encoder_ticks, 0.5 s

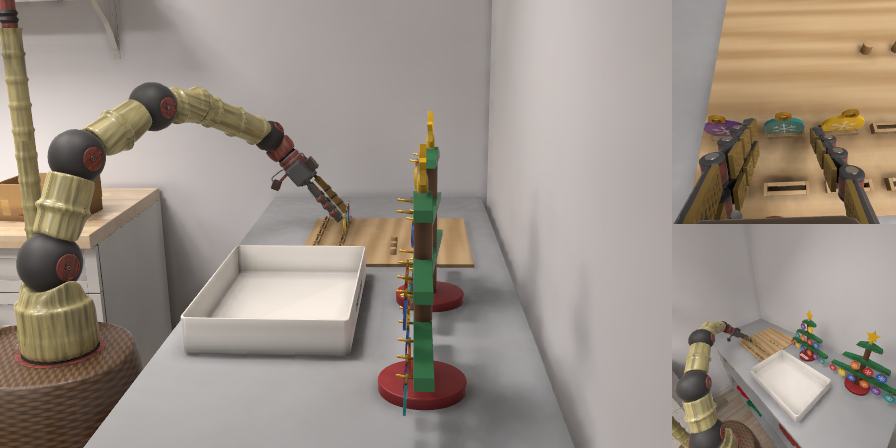R joints -44 24 34 54 -44 54 83, 710 443 896, 62 -18 -76, -28 -96 0, 56. Torso joints 14. Base. Camera 351 -1554 1410, 17 95 -26, 98 -18 -3
1546,2321,2439,2661,1547,2664,2994,56,14,0,0,2048

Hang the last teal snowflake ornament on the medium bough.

1555,2337,2442,2654,1540,2647,2997,56,14,0,0,2048
